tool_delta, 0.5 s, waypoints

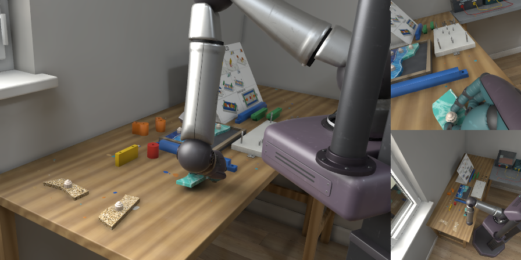R 38 481 990, -37 68 63, 86 0 51, 7, tips 15 30 124, 15 61 126, 7 44 70, -9 40 62, -21 39 56. Camera 522, 2 35 94, 100 -6 0

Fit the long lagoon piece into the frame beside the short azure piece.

R596554512499500501493t501507498i501494498m500500496r499502497l499502497
